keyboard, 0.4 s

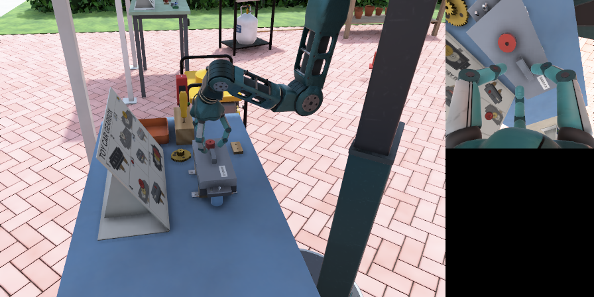R -34 566 918, 4 100 -3, 61 -5 -79, 49, tips 0 -35 152, 28 16 152, -28 16 152. Base. Camera 727, 1 54 84, 100 -1 0

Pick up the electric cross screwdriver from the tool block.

> a23 r38 w75 i1 e10 z23 thumb 0 -2 0 index 2 1 0 middle -2 1 0
